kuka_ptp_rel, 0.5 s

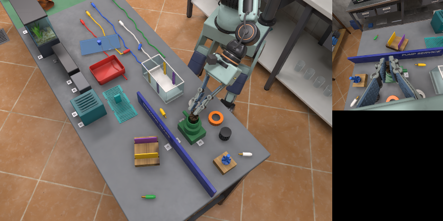R joints -1 11 27 117 -73 34 -85, 589 132 182, 72 -15 -68, -20 -98 0, 11. Torso joints 293. Base. Camera 1028 313 963, -41 -29 -86, -56 83 -1

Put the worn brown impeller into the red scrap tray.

PTP_REL {A1 6.36, A2 -7.08, A3 -1.58, A4 0.06, A5 15.58, A6 -3.28, A7 -11.25}
GRIP(0.4)
